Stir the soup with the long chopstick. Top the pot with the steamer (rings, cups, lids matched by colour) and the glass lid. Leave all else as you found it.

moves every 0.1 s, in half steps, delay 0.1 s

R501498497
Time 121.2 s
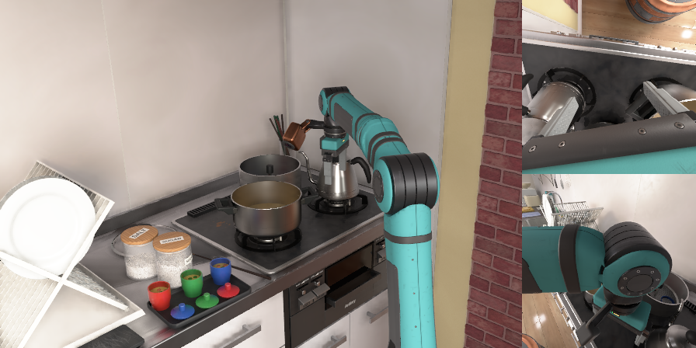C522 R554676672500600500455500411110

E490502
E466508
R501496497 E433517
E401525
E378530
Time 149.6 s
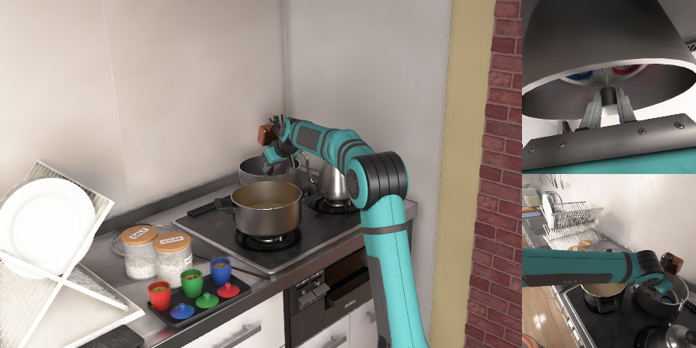C522 R503688723461573556418500443023

hold
R492484497
R483472496
R476458493
R472446491
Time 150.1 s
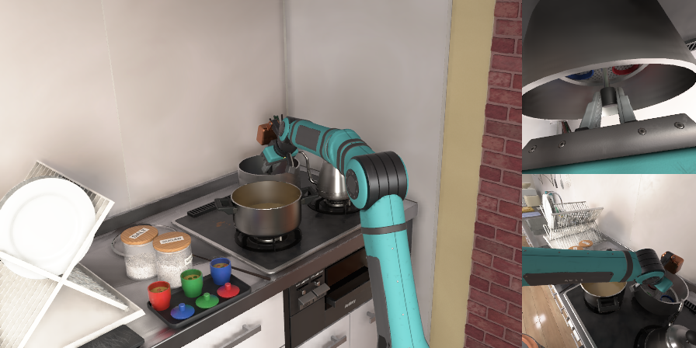C522 R501687723461574556417500444023

R480426491
R488406492
R500384483
R503374468
R504384437
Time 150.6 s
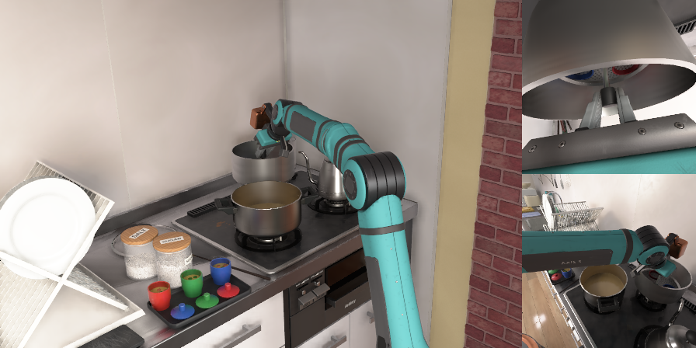C522 R497670722462574555418499443023

R505408409
R505442382503502499500
R507468369
R506488364502502501500
R507498365
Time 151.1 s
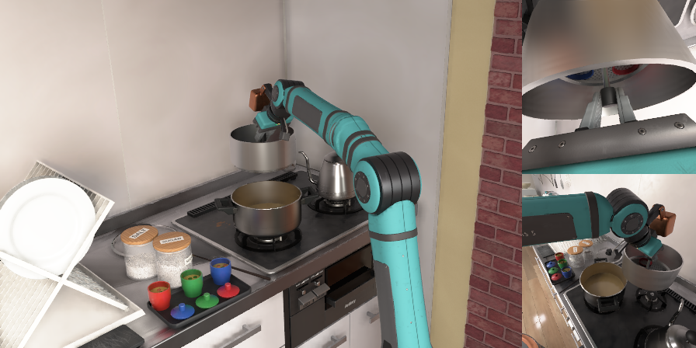C522 R498653702462573557417500444023

R506502365500502500500
R506502365
R506502372498502499500
R506500385
R506502413
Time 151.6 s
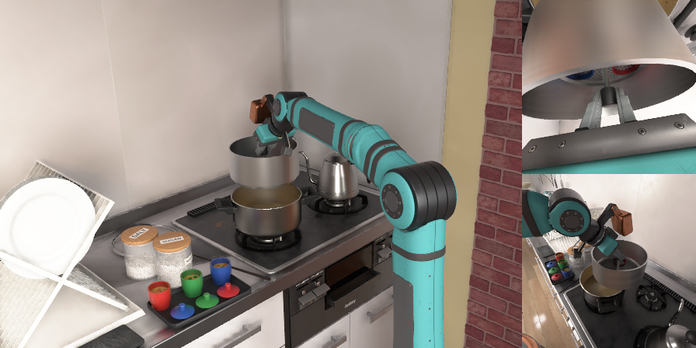C522 R499654672463573558416500446023

R502506442
R502504471
hold
hold
R502494497
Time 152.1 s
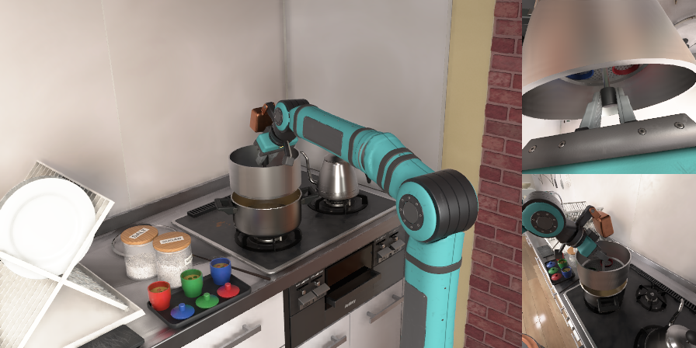C522 R500656659463573557416500446023

hold
R500498496
R499510497
R499524497
R501532498
